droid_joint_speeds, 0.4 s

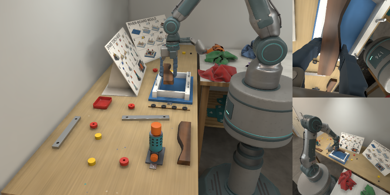R joints 5 22 121 -1 41 -98, 456 -39 108, -8 0 -100, -99 -7 8, 51. Torso joints 165. Base. Camera 445 1122 598, 11 -87 -48, -99 -13 0

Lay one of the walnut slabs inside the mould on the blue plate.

[0.16, 0.14, 0.07, 0.02, -0.21, 0.08, 0.54, 0.000, 0.000, 0.000, 0.000]
